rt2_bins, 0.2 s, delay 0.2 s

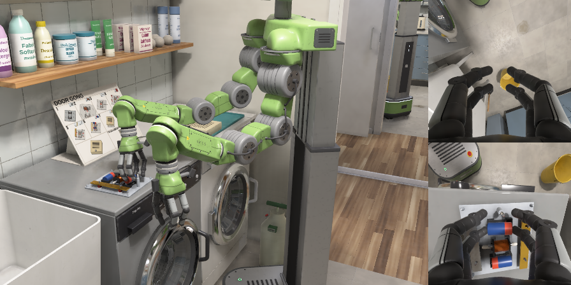R 586 67 896, -9 21 -97, 48 86 14, 41, tips 18 -29 147, 18 29 146, -18 29 147, -18 -30 147. L 450 514 949, -5 6 -100, -55 83 8, 24, tips 18 20 147, 18 -20 146, -18 -20 146, -18 20 146. Base. Camera 443 1611 1573, -10 -94 -34, -99 10 0

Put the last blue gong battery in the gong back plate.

0 129 129 126 117 133 127 171 128 128 128 128 128 128 128 128 128 128 129 128 128 128 128 128 128 128 208 128 128 128 128 128 128 128 128 128 128 128 128 128 128 128
